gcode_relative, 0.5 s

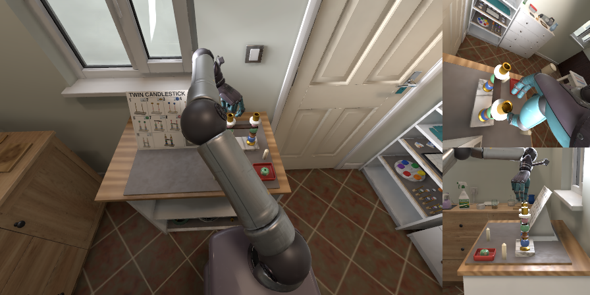R 604 61 260, 0 0 -100, -44 -90 0, 40, tips 13 19 124, 24 74 126, 5 74 125, -10 43 59, -22 41 54. Base. Head -4 52. Camera 19 150 753, 62 -5 -79, -7 -100 0

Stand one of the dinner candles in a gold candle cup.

G91 G1 X-46.6 Y-39.7 Z-14.6 A0.3 B-0.1 C49.9 S32.8
M100 (thumb) 0.9 5.6 0.5
M100 (index) -0.9 -4.1 0.0
M100 (middle) 0.9 -3.2 -0.1
M100 (ring) 0.1 -2.1 5.4
M100 (little) 1.0 -1.4 4.3
